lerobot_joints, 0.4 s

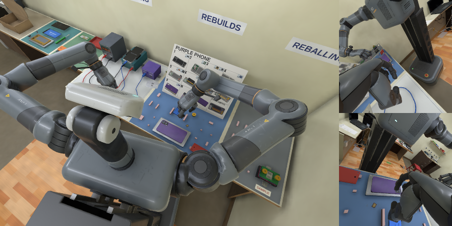R joints 94 69 -110 102 -37 68 71, 420 -114 113, 0 1 -100, -72 70 1, 17, tips 17 23 107, 26 70 109, 6 44 75, -13 40 67. L joints 40 98 -39 114 136 -84 -88, 415 316 145, -1 0 -100, 41 91 0, 9, tips 17 -28 108, 26 -64 109, 6 -44 75, -13 -40 67. Torso joints 622. Base. Camera -35 -150 843, 51 14 -85, 28 -96 1
{"right_j1.pos": 94.1, "right_j2.pos": 68.5, "right_j3.pos": -109.6, "right_j4.pos": 101.6, "right_j5.pos": -37.0, "right_j6.pos": 67.5, "right_j7.pos": 70.6, "right_grip.pos": 18, "right_thumb_x.pos": 17.4, "right_thumb_y.pos": 23.0, "right_thumb_z.pos": 107.2, "right_index_x.pos": 26.1, "right_index_y.pos": 69.7, "right_index_z.pos": 108.7, "right_middle_x.pos": 5.6, "right_middle_y.pos": 43.8, "right_middle_z.pos": 74.8, "right_ring_x.pos": -13.1, "right_ring_y.pos": 40.2, "right_ring_z.pos": 66.8, "left_j1.pos": 39.5, "left_j2.pos": 97.6, "left_j3.pos": -38.8, "left_j4.pos": 113.8, "left_j5.pos": 135.9, "left_j6.pos": -83.7, "left_j7.pos": -87.8, "left_grip.pos": 10, "left_thumb_x.pos": 17.3, "left_thumb_y.pos": -28.4, "left_thumb_z.pos": 107.7, "left_index_x.pos": 25.5, "left_index_y.pos": -64.5, "left_index_z.pos": 109.2, "left_middle_x.pos": 5.6, "left_middle_y.pos": -43.7, "left_middle_z.pos": 75.0, "left_ring_x.pos": -13.1, "left_ring_y.pos": -40.0, "left_ring_z.pos": 66.7, "t1.pos": 622.2, "forward.pos": 0.0, "left.pos": 0.0, "turn_left.pos": 0.0}

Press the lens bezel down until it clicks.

{"right_j1.pos": 93.9, "right_j2.pos": 78.6, "right_j3.pos": -109.5, "right_j4.pos": 98.2, "right_j5.pos": -36.1, "right_j6.pos": 73.4, "right_j7.pos": 69.3, "right_grip.pos": 18, "right_thumb_x.pos": 17.5, "right_thumb_y.pos": 22.7, "right_thumb_z.pos": 107.2, "right_index_x.pos": 26.5, "right_index_y.pos": 69.4, "right_index_z.pos": 109.0, "right_middle_x.pos": 5.6, "right_middle_y.pos": 43.7, "right_middle_z.pos": 74.8, "right_ring_x.pos": -13.3, "right_ring_y.pos": 40.2, "right_ring_z.pos": 66.9, "left_j1.pos": 39.5, "left_j2.pos": 97.6, "left_j3.pos": -38.8, "left_j4.pos": 113.8, "left_j5.pos": 135.8, "left_j6.pos": -83.7, "left_j7.pos": -87.8, "left_grip.pos": 10, "left_thumb_x.pos": 17.2, "left_thumb_y.pos": -28.8, "left_thumb_z.pos": 108.0, "left_index_x.pos": 25.5, "left_index_y.pos": -64.5, "left_index_z.pos": 109.2, "left_middle_x.pos": 5.6, "left_middle_y.pos": -43.7, "left_middle_z.pos": 74.3, "left_ring_x.pos": -13.1, "left_ring_y.pos": -40.0, "left_ring_z.pos": 66.8, "t1.pos": 622.2, "forward.pos": 0.0, "left.pos": 0.0, "turn_left.pos": 0.0}
